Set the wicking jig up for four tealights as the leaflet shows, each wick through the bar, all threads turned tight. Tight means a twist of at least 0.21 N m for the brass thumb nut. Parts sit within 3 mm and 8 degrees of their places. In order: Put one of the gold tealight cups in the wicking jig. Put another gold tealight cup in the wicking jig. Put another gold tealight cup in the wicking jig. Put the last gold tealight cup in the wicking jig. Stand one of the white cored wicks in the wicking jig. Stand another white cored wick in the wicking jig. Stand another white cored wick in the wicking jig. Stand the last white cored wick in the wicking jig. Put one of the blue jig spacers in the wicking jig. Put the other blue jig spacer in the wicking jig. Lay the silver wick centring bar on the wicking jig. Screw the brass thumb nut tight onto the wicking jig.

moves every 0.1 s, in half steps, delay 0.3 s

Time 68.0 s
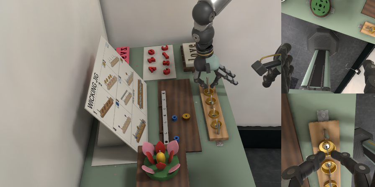C539 R547687479511599500599490497010t500485645i523599632m500513647r477599632e595576507 L567617373500600500480500598126t500576645i523426647m500426647r477426647e591533300

R460502465498462501500r500504496
R457500460499462503500
R458500457497462504500
R457500460497462504500
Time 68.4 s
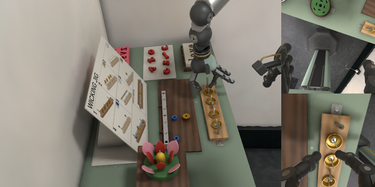C539 R542685475509600503598491518025t500478645i523602629m500521647r477599632e590576505 L568617373500600500480500598126t500576645i523426647m500426647r477426647e591533300

R458500462497462504500
R457502460497462504500
R457502460497462502500
R457502460497462502500
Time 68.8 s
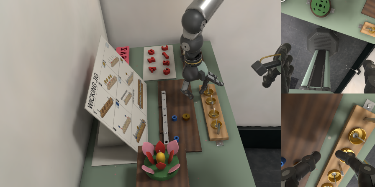C539 R532686467506600504589493545026t500477645i523603629m500521647r477599632e578571496 L567617373500600500480500598126t500576645i523426647m500426647r477426647e591533300

R457500460497462504500
R458500462497464504500
R459500463497464502500e465498462
R461500467497462502500e466502464
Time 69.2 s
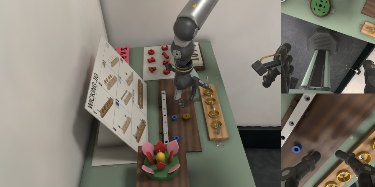C539 R522686459504600504573495569026t500477645i523603629m500521647r477599632e568567487 L567617373500600500480500598126t500576645i523426647m500426647r477426647e591533300

R472500474498466501500e475502473
R484500484498474501500e485500481
R493498492498484501500
hold
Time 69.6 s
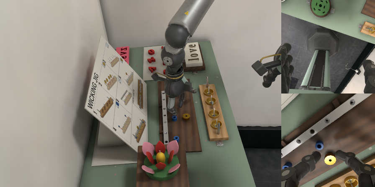C539 R512687451502600503551497586026t500477645i523603629m500521647r477599632e560566479 L567617373500600500480500598126t500576645i523426647m500426647r477426647e591533300

hold
hold
R502508499501502502500
R502520499
